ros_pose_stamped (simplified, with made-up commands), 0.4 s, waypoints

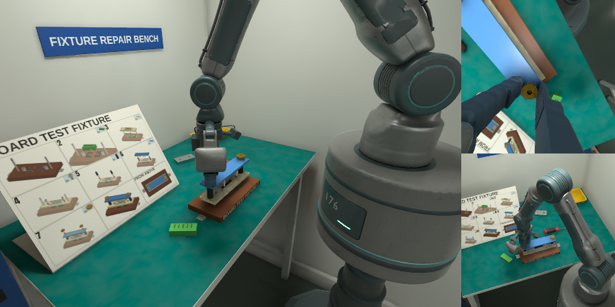R 448 -185 109, 2 0 -100, 23 97 0, 28. Base. Camera 589 408 483, -29 -85 -43, -95 32 0
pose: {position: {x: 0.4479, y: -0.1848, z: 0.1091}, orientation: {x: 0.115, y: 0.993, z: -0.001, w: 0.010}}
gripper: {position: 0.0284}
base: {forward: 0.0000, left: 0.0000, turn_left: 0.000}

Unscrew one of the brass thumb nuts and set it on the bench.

pose: {position: {x: 0.4336, y: -0.1908, z: 0.1099}, orientation: {x: -0.351, y: 0.936, z: -0.002, w: 0.005}}
gripper: {position: 0.0252}
base: {forward: 0.0000, left: -0.0001, turn_left: 0.000}
